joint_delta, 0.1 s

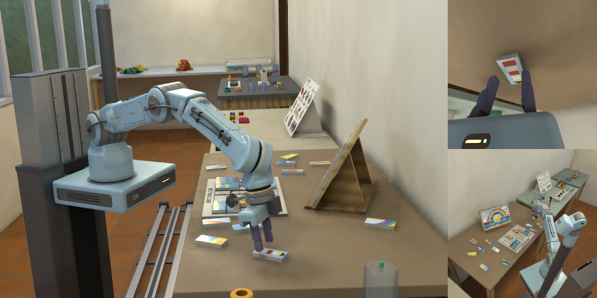R joints 25 68 3 46 -17 67 -39, 734 -290 38, 17 -1 -98, 7 100 0, 41. Torso joints 541. Base. Camera 1148 -1311 532, -44 86 -25, 90 44 -4

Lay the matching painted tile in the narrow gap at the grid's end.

R499509500497502492503500 B500500500
